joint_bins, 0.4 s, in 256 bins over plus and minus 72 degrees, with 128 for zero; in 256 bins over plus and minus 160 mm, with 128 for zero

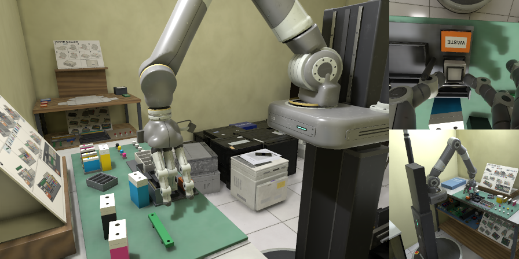R joints 16 31 15 119 -20 36 -101, 521 -17 60, 0 4 -100, -13 99 4, 29, tips 0 -27 175, 30 94 176, 0 25 178, -30 94 176. Torso joints 776. Camera 650 628 394, -31 -91 -28, -94 33 -3

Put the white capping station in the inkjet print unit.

128 130 128 126 128 130 127 23 128 128 128 128 128 128 128 128 128 128 128 128 128
